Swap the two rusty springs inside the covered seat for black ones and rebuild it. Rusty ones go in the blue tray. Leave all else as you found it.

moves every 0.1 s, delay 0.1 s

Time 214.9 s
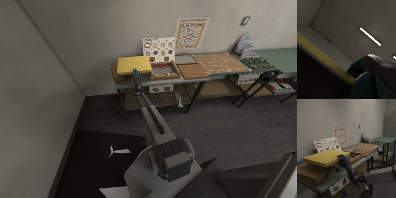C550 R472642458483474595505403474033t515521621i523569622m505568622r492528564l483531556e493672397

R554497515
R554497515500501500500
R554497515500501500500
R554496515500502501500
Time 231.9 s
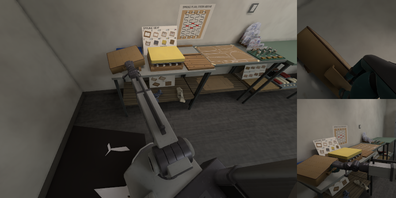C550 R446632456490572569458434563005t514537621i522560622m503555622r488557620l473574608e477614383

R500467500502500502500
R501462501501501503500
R501458501500501503500
R501457501499501503500
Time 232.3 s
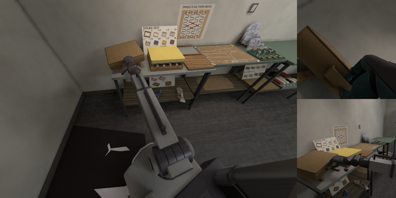C550 R446619456490572569460434563005t514537621i521560622m503555622r488557620l473574608e477604383

R501458500499501503500
R500464500500502503500
R500472500500501502500
R500481501
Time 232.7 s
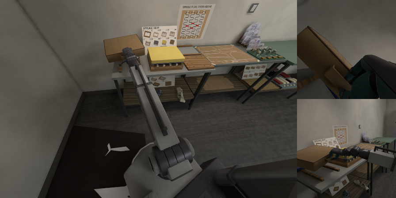C550 R447601456488574567463435566005t514537621i521560622m503554622r488556620l473573608e476587384

R501487501501500501500
R500494501501501501500
hold
R500499500502500501500
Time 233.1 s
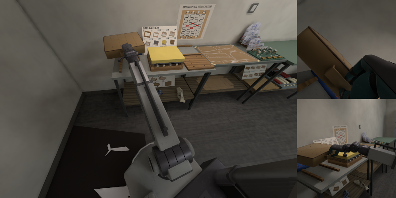C550 R447597456488574566464435567005t515537621i521560622m503554622r488556620l473573608e476584384

hold
hold
R505500500
R510499500
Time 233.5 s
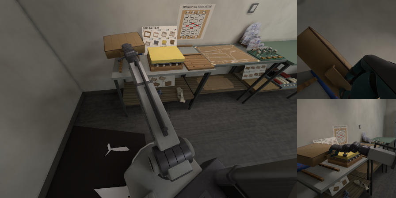C550 R447597456488574566464435567005t515537621i521560622m503554622r488556620l473573608e477584384

R519499501501502501500
R528498501501503501500t506534480m502490495
R539498501500504501500
R548498500500504501500
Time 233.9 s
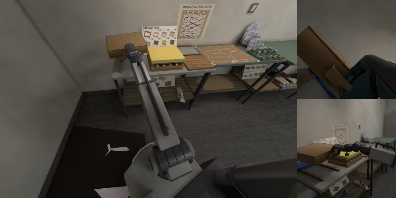C550 R456597456489574566466435568005t515537621i521560622m503555622r488556620l473573608e485583383

R554498500499505501500
R557498501499505501500
R558497501499505501500
R559497501500505501500
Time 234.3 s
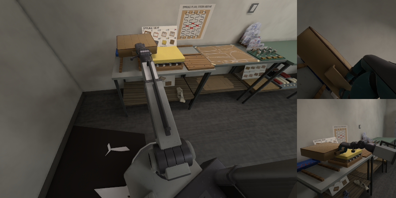C550 R479596457492576564472437572005t515537621i521561622m504554622r488556620l473573608e502582383

R558498501500505500500
R558499501501504500500
R558500500502503500500
R559501500503502501500
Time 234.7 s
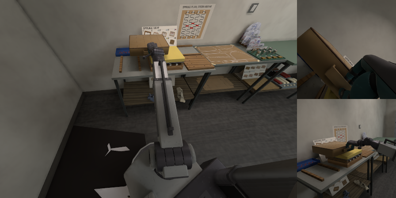C550 R500596458495577563476438574005t515537621i521561622m504554622r488555619l473573608e515581383

R559501501
R558501501504501500500t504532482r500493497
R555502501
R550503500504501500500
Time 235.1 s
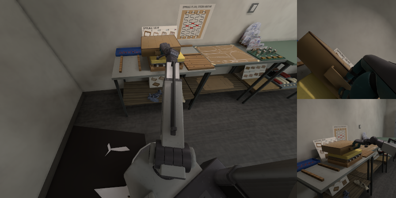C550 R525596459496576565478436573005t517538621i521561622m504554622r488555619l473573608e536583383

R538508500504500500500
R524514500
R511514501
R503511501
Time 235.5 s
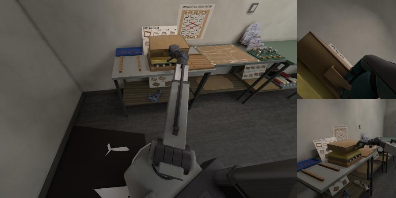C550 R541600459495574567478433571005t517538621i521561622m504554622r487554619l473573608e549587382

R499506500t502532482i499479492
hold
hold
R499499500502500500500
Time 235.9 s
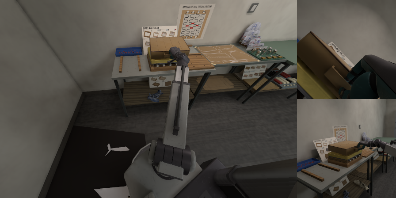C550 R543603459496574567478434571004t516538621i517561622m503554622r487554619l472572608e550590382

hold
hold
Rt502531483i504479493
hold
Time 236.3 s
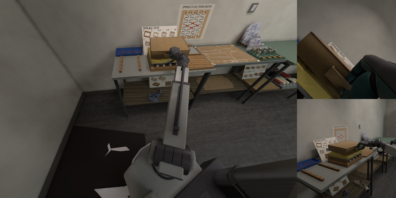C550 R543603459496573568478433571004t516538621i516561622m503554622r487554619l472572608e550590382

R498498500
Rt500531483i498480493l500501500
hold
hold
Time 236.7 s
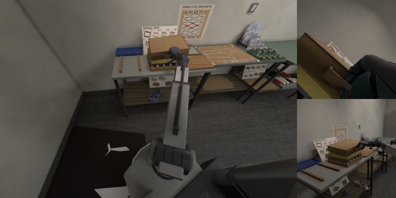C550 R542603459496573568478433571004t516538621i521560622m504554622r487555619l472573608e550590382

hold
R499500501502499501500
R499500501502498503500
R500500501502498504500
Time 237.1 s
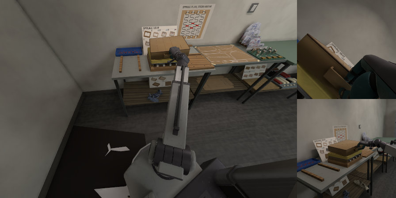C550 R542603459494573568478433571005t515538621i519561622m504554622r487555619l472573608e551590383

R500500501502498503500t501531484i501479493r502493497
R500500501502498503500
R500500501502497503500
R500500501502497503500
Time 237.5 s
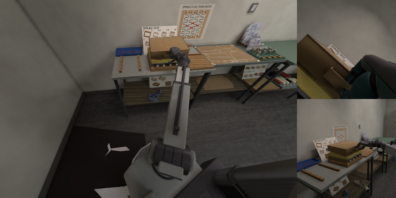C550 R542603460489572568479431570005t515538621i518561622m503554622r487555619l472572608e553591383

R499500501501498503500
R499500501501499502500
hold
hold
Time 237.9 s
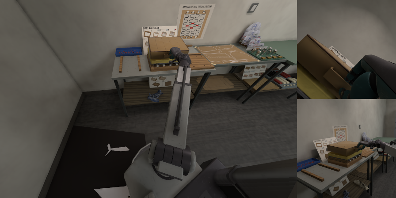C550 R542603460484572567480431569005t515538621i518561622m503554622r488555619l472572608e554592384

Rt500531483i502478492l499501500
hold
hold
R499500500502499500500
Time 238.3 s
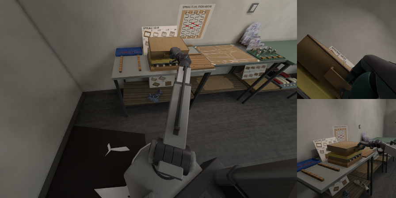C550 R542603460484572567480431569005t515538621i517561622m503554622r488555619l472572608e554592384

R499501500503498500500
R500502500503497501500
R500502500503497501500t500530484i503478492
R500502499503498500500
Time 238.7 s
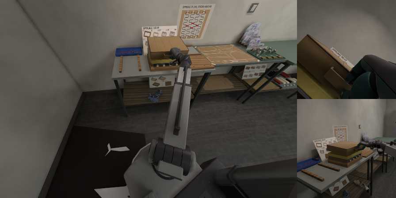C550 R542604460482571568478430568005t515538621i518561622m503554622r488555619l472572608e555593384

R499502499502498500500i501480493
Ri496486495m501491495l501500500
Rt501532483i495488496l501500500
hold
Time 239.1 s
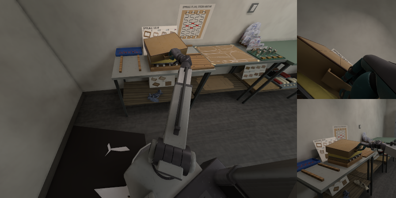C550 R542605460480570568477429566005t513537621i524559622m504555622r488556620l472573608e556594384

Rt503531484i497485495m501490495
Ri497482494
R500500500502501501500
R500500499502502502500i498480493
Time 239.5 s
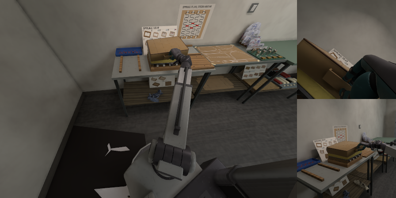C550 R542605460480570568477429566006t514538621i521561623m504555623r488555619l472573608e556594384

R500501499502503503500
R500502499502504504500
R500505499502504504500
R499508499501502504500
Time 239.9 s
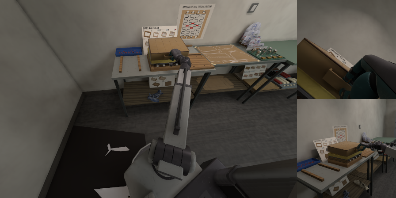C550 R543606459480569570483428567006t514537621i521561622m504555623r488555619l472573608e556596383

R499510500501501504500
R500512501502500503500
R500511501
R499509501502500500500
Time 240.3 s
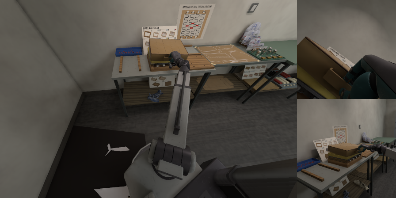C550 R543611459477568570488427567005t514538621i521561622m504555623r488555619l472573608e555601382

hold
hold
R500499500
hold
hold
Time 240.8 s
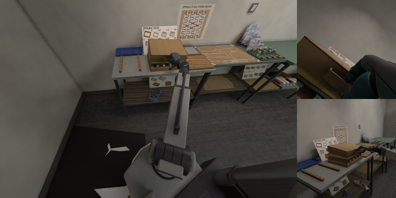C550 R543613459477567570487426567005t514537621i521560622m504555623r488555619l472573608e555603382

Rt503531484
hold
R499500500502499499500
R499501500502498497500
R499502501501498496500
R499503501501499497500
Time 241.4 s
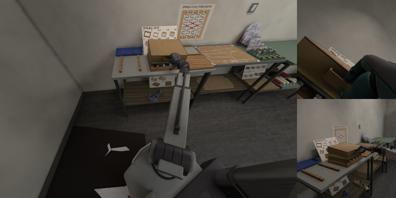C550 R543613459477568570484426566005t514537621i521561622m504555623r488555619l472573608e556603383

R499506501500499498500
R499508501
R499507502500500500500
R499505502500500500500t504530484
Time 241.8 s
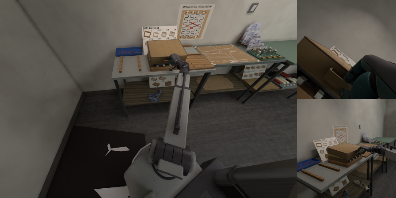C550 R542616460478569569481427566005t514538621i521560622m504554623r488555619l473572608e556604383

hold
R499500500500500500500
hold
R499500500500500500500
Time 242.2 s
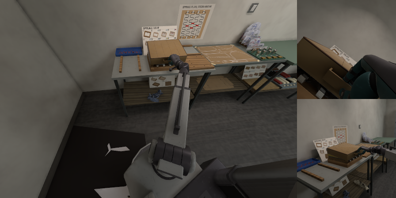C550 R542617460478569569481428567005t514538621i521560622m504554622r488554619l473571608e556605384

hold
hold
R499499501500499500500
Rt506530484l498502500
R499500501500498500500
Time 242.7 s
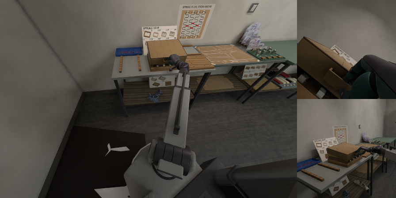C550 R542617460478570568481429567005t514537621i521560622m504554622r488554619l472572608e556605384

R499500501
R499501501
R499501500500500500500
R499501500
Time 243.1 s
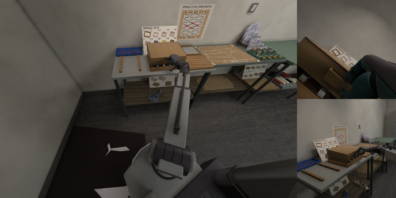C550 R542618460477571567480429568005t515537622i521561622m504554623r488555619l471572608e557605385

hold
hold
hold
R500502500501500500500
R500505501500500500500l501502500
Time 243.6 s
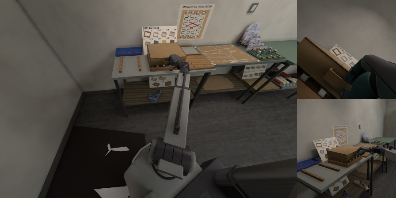C550 R542618460477571566480430568005t515537621i521561622m504554623r488555619l471572608e557605385

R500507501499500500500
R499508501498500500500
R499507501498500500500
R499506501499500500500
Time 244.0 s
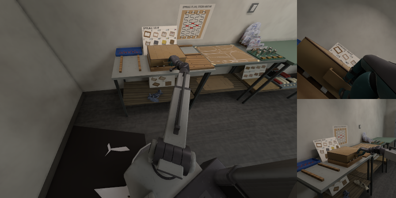C550 R542621460477573564479432571005t515537621i521561622m504554623r488555619l472572608e557606386

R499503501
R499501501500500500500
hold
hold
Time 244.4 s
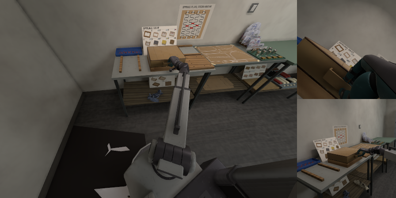C550 R542623461478575562479434572005t515538621i521561622m504554623r488555619l472572608e557606386

R499500500500499500500t503523489i500485495m501493496r500495498l500501500
Rt501508497i500495499m500498499r500498499
R499500501500500500500t500499500i499500500m500501500r500501500l500501500
Ri499500500
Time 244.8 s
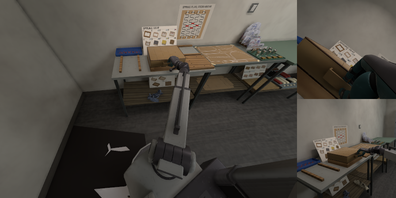C550 R542623460477575562479435573007t515537621i521562623m504555623r487555619l473572608e557606387

Rt500499500i499500500r500501500l500502500
Rt500499500m500501500r500501500l500503500
Rt500497500i500504500m500503500r500503500l500505499
Rt500494500i501507500m500507499r500508500l500508499
Ri501508499m500508499r500508500l500509498
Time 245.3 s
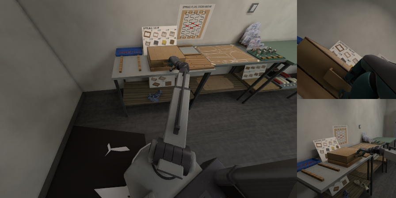C550 R542623461477575562479434572013t515534622i520565623m504559623r487558619l473574608e557606387

Rt500497500i501503499m500505499r500505500l500508498
R499500500500500499500i500499500m500502500l500507498
R499501500500502497500l500507498
R498501500501504494500i500497501
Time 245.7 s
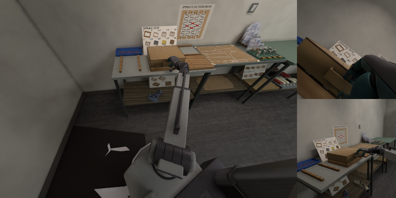C550 R542623460478575562479434572022t514530622i521569623m504565622r487565619l473581606e556606386

R498501499501506491500
R498502499501507489500i500497500l499502500
R498502498500506490500l500496501
R498500498500505492500i500497499l500494502
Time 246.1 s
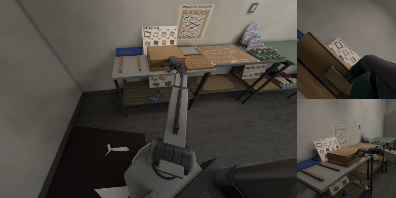C550 R542624460493576565477436573022t514530622i521569624m504565622r487565619l472585605e550605383

R499496499500504495500i500497499l500494501
R499491500i500497499l500496501
R499485500l500497501
R499480500t501496500i500504500m500504500r500504500l500501500
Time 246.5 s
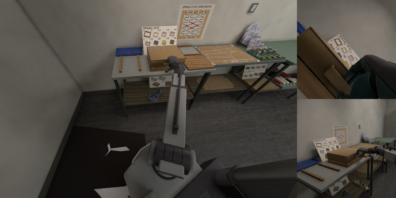C550 R543621459501576565477437574020t514530622i521565623m504565622r487565619l472579607e548602382

R499474499t501493500i500509500m500507500r500508500l500505499
R498468496t500490500i500512500m500510500r500511500l500509498
R493466488t500489500i500512500m500511500r500511500l501509498
R489465481t500489500i500511500m500511500r500511500l500509497
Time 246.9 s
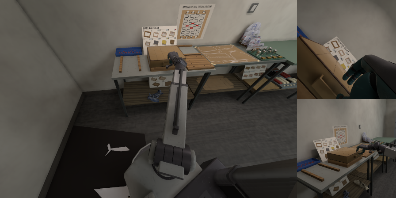C550 R542609458501576565477437574038t515522622i521575623m504574623r487574620l472584606e547592380

R488468478t500489500i500510500m500511500r500511500l500508497
R489472480t500488500i500510500m500511500r500511500l500508497
R492479485t500488500i500511499m500511500r500511500l500508496
R494487491t500488500i500511498m500511500r500510500l500508496
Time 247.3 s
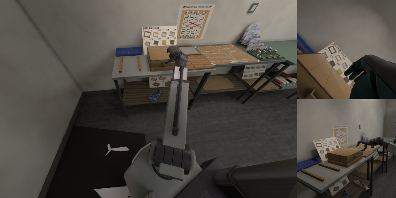C550 R538596449501576565477437574065t515508622i521589623m504588623r487588620l472595602e544582372

R497495497t500489500i500511497m500511500r500510500
Rt500489500i500509497m500511500r500511500
Rt500491500m500509500r500509500
hold
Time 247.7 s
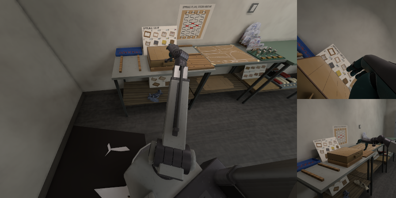C550 R537594447501576565477437574090t515496622i521601620m504600623r487600620l472601599e543581372

hold
hold
hold
hold
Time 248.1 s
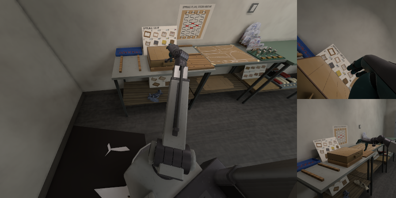C550 R537594447501576565477437574093t515490622i521603619m504605623r487605620l472601599e543581372

hold
hold
hold
hold
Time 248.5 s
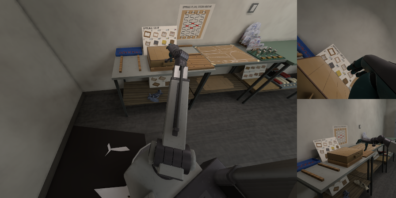C550 R537594447501576565477437574093t515490622i521603619m504605623r487605620l472601599e543581372

hold
hold
hold
hold
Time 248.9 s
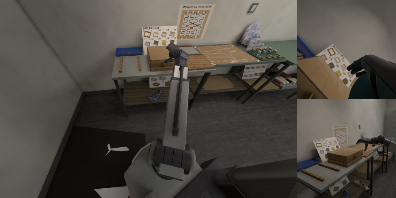C550 R537594447501576565477437574093t515490622i521603619m504605623r487605620l472601599e543581372

done
